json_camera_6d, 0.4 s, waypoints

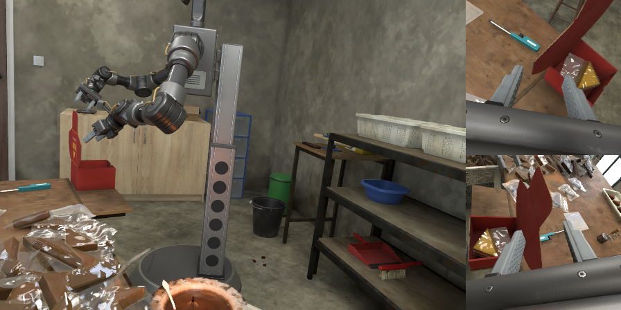R -705 -239 1700, 2 60 -80, -69 -57 -45, 54. L -560 -65 1444, -78 47 40, 38 -14 91, 55. Base. Camera 522, 10 -98 -19
{"right": {"position": [-0.705, -0.239, 1.700], "rotation": [0.724, -0.557, -0.407, -0.690, -0.570, -0.446], "gripper": 0.054}, "left": {"position": [-0.560, -0.065, 1.444], "rotation": [-0.487, -0.870, 0.075, 0.384, -0.136, 0.913], "gripper": 0.055}, "base": [0.000, 0.000, 0.000]}

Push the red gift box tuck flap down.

{"right": {"position": [-0.701, -0.206, 1.635], "rotation": [0.764, -0.493, -0.416, -0.644, -0.553, -0.528], "gripper": 0.054}, "left": {"position": [-0.561, -0.064, 1.444], "rotation": [-0.487, -0.870, 0.075, 0.384, -0.137, 0.913], "gripper": 0.055}, "base": [0.000, 0.000, 0.000]}
